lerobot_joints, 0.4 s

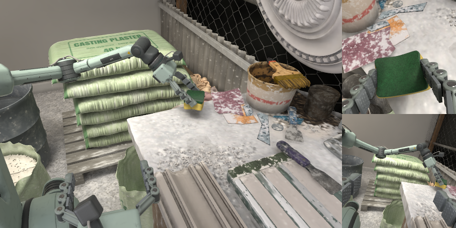R joints 11 38 33 122 -50 91 -34, 378 -225 959, 13 99 -7, 99 -13 1, 116. L joints 64 41 -48 94 -117 67 9, 728 143 824, 62 -40 -67, -54 -84 -1, 72. Torso joints 205. Camera 365 -567 1320, 30 75 -59, 93 -36 0
{"right_j1.pos": 10.7, "right_j2.pos": 38.3, "right_j3.pos": 33.5, "right_j4.pos": 122.3, "right_j5.pos": -49.6, "right_j6.pos": 91.0, "right_j7.pos": -34.5, "right_grip.pos": 100, "left_j1.pos": 63.9, "left_j2.pos": 41.1, "left_j3.pos": -47.9, "left_j4.pos": 94.3, "left_j5.pos": -116.8, "left_j6.pos": 67.4, "left_j7.pos": 8.8, "left_grip.pos": 62, "t1.pos": 204.7}

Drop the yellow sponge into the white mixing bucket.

{"right_j1.pos": 10.7, "right_j2.pos": 38.3, "right_j3.pos": 33.5, "right_j4.pos": 122.3, "right_j5.pos": -49.6, "right_j6.pos": 91.0, "right_j7.pos": -34.5, "right_grip.pos": 100, "left_j1.pos": 62.4, "left_j2.pos": 45.3, "left_j3.pos": -46.4, "left_j4.pos": 90.3, "left_j5.pos": -124.2, "left_j6.pos": 64.8, "left_j7.pos": 15.9, "left_grip.pos": 62, "t1.pos": 204.7}
